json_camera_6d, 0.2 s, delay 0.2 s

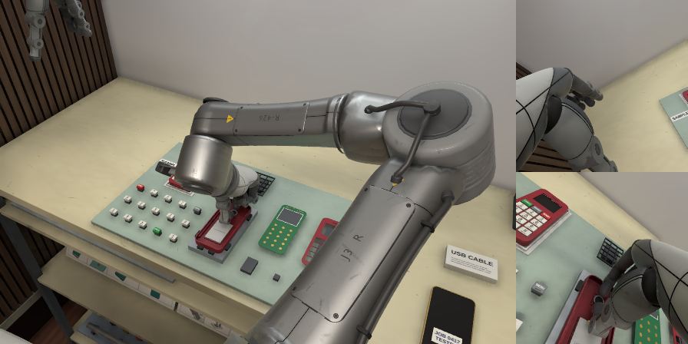R -48 82 827, -2 76 65, 48 -56 67, 3, tips 17 36 123, 19 63 123, 7 48 71, -11 45 63. L -357 -238 740, -2 76 65, -32 61 -73, 104, tips 9 10 133, 25 -112 135, 7 -113 135, -11 -113 131. Camera 628, 2 -76 -65
{"right": {"position": [-0.048, 0.082, 0.827], "rotation": [-0.876, -0.323, 0.357, 0.482, -0.560, 0.674], "gripper": 0.003, "thumb": [0.017, 0.036, 0.123], "index": [0.019, 0.063, 0.123], "middle": [0.007, 0.048, 0.071], "ring": [-0.011, 0.045, 0.063]}, "left": {"position": [-0.357, -0.238, 0.740], "rotation": [0.948, 0.220, -0.231, -0.318, 0.607, -0.728], "gripper": 0.104, "thumb": [0.009, 0.010, 0.133], "index": [0.025, -0.112, 0.135], "middle": [0.007, -0.113, 0.135], "ring": [-0.011, -0.113, 0.131]}}

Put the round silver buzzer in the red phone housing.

{"right": {"position": [-0.046, 0.074, 0.820], "rotation": [-0.876, -0.323, 0.357, 0.481, -0.560, 0.675], "gripper": 0.005, "thumb": [0.017, 0.035, 0.123], "index": [0.018, 0.066, 0.124], "middle": [0.007, 0.048, 0.071], "ring": [-0.011, 0.045, 0.063]}, "left": {"position": [-0.357, -0.238, 0.741], "rotation": [0.948, 0.220, -0.230, -0.318, 0.607, -0.728], "gripper": 0.104, "thumb": [0.009, 0.010, 0.133], "index": [0.025, -0.112, 0.135], "middle": [0.007, -0.113, 0.135], "ring": [-0.011, -0.113, 0.131]}}
